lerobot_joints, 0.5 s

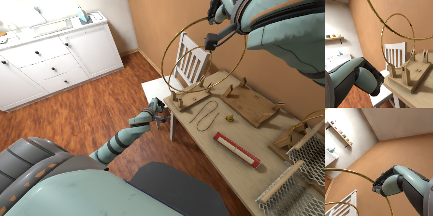R joints 89 36 -46 116 51 -89 89, 517 65 1233, 62 35 -70, 61 35 71, 0, tips 13 35 104, 18 43 105, 3 41 104. L joints -1 23 -22 134 1 -73 100, 437 188 873, 55 -35 -75, -77 -57 -30, 0, tips 20 -38 68, 14 -42 105, 5 -36 63. Torso joints 241. Base. Head 24 49. Camera 129 33 1354, 50 27 -82, 40 -91 -5
{"right_j1.pos": 88.8, "right_j2.pos": 35.5, "right_j3.pos": -45.7, "right_j4.pos": 115.7, "right_j5.pos": 50.8, "right_j6.pos": -89.0, "right_j7.pos": 88.7, "right_grip.pos": 0, "right_thumb_x.pos": 12.7, "right_thumb_y.pos": 35.5, "right_thumb_z.pos": 103.9, "right_index_x.pos": 17.6, "right_index_y.pos": 43.5, "right_index_z.pos": 104.7, "right_middle_x.pos": 3.0, "right_middle_y.pos": 41.0, "right_middle_z.pos": 104.4, "left_j1.pos": -1.3, "left_j2.pos": 23.5, "left_j3.pos": -22.0, "left_j4.pos": 134.0, "left_j5.pos": 0.7, "left_j6.pos": -73.5, "left_j7.pos": 100.5, "left_grip.pos": 0, "left_thumb_x.pos": 19.7, "left_thumb_y.pos": -38.4, "left_thumb_z.pos": 68.3, "left_index_x.pos": 14.1, "left_index_y.pos": -42.4, "left_index_z.pos": 105.3, "left_middle_x.pos": 5.1, "left_middle_y.pos": -36.5, "left_middle_z.pos": 63.5, "t1.pos": 240.6, "forward.pos": 0.0, "left.pos": 0.0, "turn_left.pos": 0.0, "pan.pos": 23.9, "tilt.pos": 48.8}

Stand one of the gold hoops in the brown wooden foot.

{"right_j1.pos": 88.8, "right_j2.pos": 35.6, "right_j3.pos": -45.6, "right_j4.pos": 115.6, "right_j5.pos": 50.9, "right_j6.pos": -88.9, "right_j7.pos": 88.6, "right_grip.pos": 0, "right_thumb_x.pos": 12.9, "right_thumb_y.pos": 41.4, "right_thumb_z.pos": 102.0, "right_index_x.pos": 16.8, "right_index_y.pos": 41.2, "right_index_z.pos": 103.1, "right_middle_x.pos": 3.3, "right_middle_y.pos": 40.3, "right_middle_z.pos": 103.9, "left_j1.pos": -1.2, "left_j2.pos": 23.4, "left_j3.pos": -22.0, "left_j4.pos": 133.9, "left_j5.pos": 0.8, "left_j6.pos": -73.5, "left_j7.pos": 100.4, "left_grip.pos": 0, "left_thumb_x.pos": 18.1, "left_thumb_y.pos": -36.9, "left_thumb_z.pos": 67.7, "left_index_x.pos": 14.0, "left_index_y.pos": -40.1, "left_index_z.pos": 104.8, "left_middle_x.pos": 5.2, "left_middle_y.pos": -36.1, "left_middle_z.pos": 62.6, "t1.pos": 240.7, "forward.pos": 20.4, "left.pos": 3.6, "turn_left.pos": -9.4, "pan.pos": 23.9, "tilt.pos": 48.8}
